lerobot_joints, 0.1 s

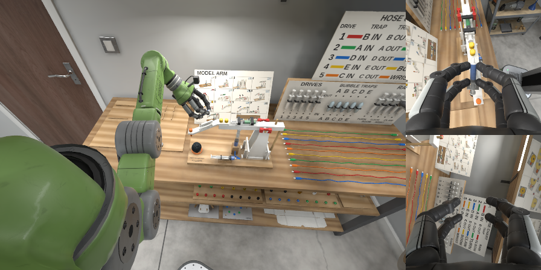R joints 26 31 57 47 99 -111 -14, 699 -250 493, 67 66 -34, 15 33 93, 46, tips 18 -31 146, 18 31 146, -18 31 146, -18 -31 146. L joints 30 25 74 5 101 -142 55, 595 300 273, 19 -66 -72, -96 -28 0, 9, tips 18 12 147, 18 -13 147, -18 -13 146, -18 12 146. Torso joints 772. Base. Head 29 49. Camera 104 35 766, 58 32 -75, 48 -88 0
{"right_j1.pos": 25.9, "right_j2.pos": 30.6, "right_j3.pos": 56.8, "right_j4.pos": 47.4, "right_j5.pos": 98.6, "right_j6.pos": -110.8, "right_j7.pos": -13.6, "right_grip.pos": 37, "right_thumb_x.pos": 18.2, "right_thumb_y.pos": -31.0, "right_thumb_z.pos": 146.3, "right_index_x.pos": 18.4, "right_index_y.pos": 31.3, "right_index_z.pos": 146.2, "right_middle_x.pos": -18.4, "right_middle_y.pos": 30.8, "right_middle_z.pos": 146.4, "right_ring_x.pos": -18.4, "right_ring_y.pos": -30.7, "right_ring_z.pos": 146.5, "left_j1.pos": 30.3, "left_j2.pos": 25.1, "left_j3.pos": 74.0, "left_j4.pos": 4.8, "left_j5.pos": 100.8, "left_j6.pos": -141.9, "left_j7.pos": 55.0, "left_grip.pos": 7, "left_thumb_x.pos": 18.1, "left_thumb_y.pos": 11.9, "left_thumb_z.pos": 146.7, "left_index_x.pos": 18.4, "left_index_y.pos": -12.7, "left_index_z.pos": 146.6, "left_middle_x.pos": -18.4, "left_middle_y.pos": -12.6, "left_middle_z.pos": 146.1, "left_ring_x.pos": -18.4, "left_ring_y.pos": 12.0, "left_ring_z.pos": 146.2, "t1.pos": 771.7, "forward.pos": 0.0, "left.pos": 0.0, "turn_left.pos": 0.0, "pan.pos": 28.7, "tilt.pos": 48.6}

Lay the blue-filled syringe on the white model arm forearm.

{"right_j1.pos": 25.8, "right_j2.pos": 30.3, "right_j3.pos": 57.1, "right_j4.pos": 47.7, "right_j5.pos": 98.6, "right_j6.pos": -110.9, "right_j7.pos": -13.4, "right_grip.pos": 37, "right_thumb_x.pos": 18.2, "right_thumb_y.pos": -31.0, "right_thumb_z.pos": 146.3, "right_index_x.pos": 18.4, "right_index_y.pos": 31.9, "right_index_z.pos": 146.1, "right_middle_x.pos": -18.4, "right_middle_y.pos": 30.5, "right_middle_z.pos": 146.5, "right_ring_x.pos": -18.4, "right_ring_y.pos": -30.5, "right_ring_z.pos": 146.6, "left_j1.pos": 30.5, "left_j2.pos": 25.1, "left_j3.pos": 74.1, "left_j4.pos": 4.7, "left_j5.pos": 101.0, "left_j6.pos": -142.0, "left_j7.pos": 55.0, "left_grip.pos": 0, "left_thumb_x.pos": 18.1, "left_thumb_y.pos": 6.1, "left_thumb_z.pos": 144.6, "left_index_x.pos": 18.4, "left_index_y.pos": -3.7, "left_index_z.pos": 143.3, "left_middle_x.pos": -18.4, "left_middle_y.pos": -4.4, "left_middle_z.pos": 143.2, "left_ring_x.pos": -18.4, "left_ring_y.pos": 3.7, "left_ring_z.pos": 143.2, "t1.pos": 771.7, "forward.pos": 14.3, "left.pos": -39.0, "turn_left.pos": 3.3, "pan.pos": 28.8, "tilt.pos": 48.6}
